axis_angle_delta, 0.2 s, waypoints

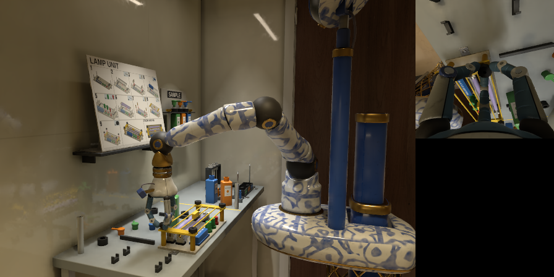R 447 341 79, -1 0 -100, 72 -70 -1, 20, tips 0 -18 146, 15 9 146, -16 8 146. Base. Camera -34 1228 430, 35 -93 -8, -94 -35 0

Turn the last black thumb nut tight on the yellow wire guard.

position: 0.0 -0.1 -0.2; rotation: -0.01 0.00 -1.00 28.8; gripper: 0.6; thumb: 0.0 1.3 -0.6; index: -1.7 -0.7 -0.9; middle: 1.6 -1.0 -0.9
